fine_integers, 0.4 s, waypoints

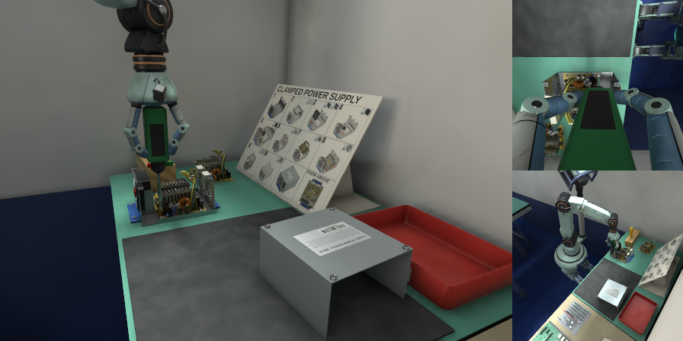R 331 154 160, 0 -2 -100, -87 49 -1, 40, tips 0 -28 145, 25 16 145, -23 13 145. Base. Camera 247 -522 330, 39 87 -31, 91 -41 1
33067,15385,15965,15823,-26999,307,4006,0,-2838,14542,2507,1620,14544,-2252,1272,14508,0,0,0

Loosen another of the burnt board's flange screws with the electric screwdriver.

32772,15165,15132,15753,-27067,342,2501,0,76,13132,-993,-680,12244,1093,-610,12260,1,11,2
